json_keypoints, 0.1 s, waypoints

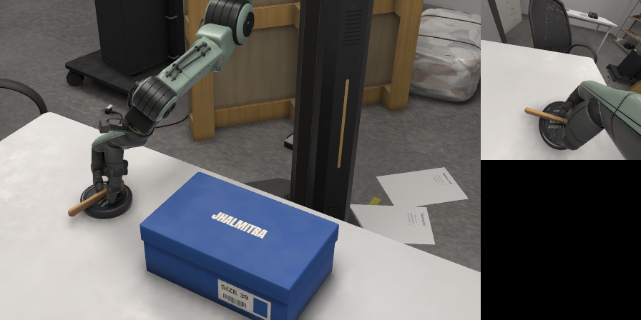R 518 378 43, 22 31 -92, 39 -90 -21, 16, tips 19 33 149, 20 83 150, 8 52 86, -13 48 80. Camera 523 1630 1000, -19 -79 -58, -97 23 0
{"arm": {"points": [491.7, 340.3, 153.9, 511.1, 393.9, 46.8, 525.2, 361.7, 39.2], "thumb": [19.2, 32.7, 148.7], "index": [19.9, 83.5, 149.7], "middle": [8.3, 52.0, 86.3], "ring": [-13.4, 48.2, 79.6]}}

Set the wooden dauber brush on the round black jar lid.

{"arm": {"points": [490.4, 336.0, 186.2, 504.6, 400.6, 81.9, 527.6, 347.8, 69.0], "thumb": [20.2, 16.9, 148.7], "index": [19.6, 97.5, 150.1], "middle": [7.5, 52.0, 88.6], "ring": [-13.2, 48.3, 80.0]}}
